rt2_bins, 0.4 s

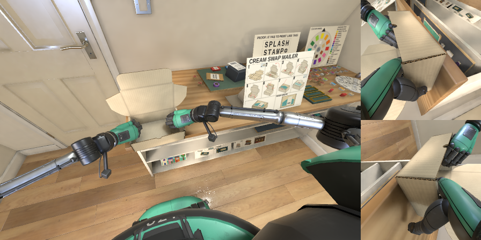R 491 -117 823, 64 -1 -77, -7 99 -7, 76, tips 15 1 124, 21 93 126, 4 92 125, -12 93 122, -27 93 108. L 481 114 837, 77 11 -63, -10 99 6, 10, tips 15 -40 125, 20 -65 126, 4 -64 125, -13 -62 122, -28 -59 110. Base. Head -14 45. Camera 123 -20 1307, 61 -17 -78, -24 -97 3

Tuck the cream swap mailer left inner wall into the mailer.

0 128 128 128 128 128 128 55 128 128 128 128 128 128 128 128 128 128 128 128 128 128 128 127 129 128 123 128 129 255 131 106 116 128 142 123 128 136 125 129 131 127 128 127 128 128 128 128 128 128
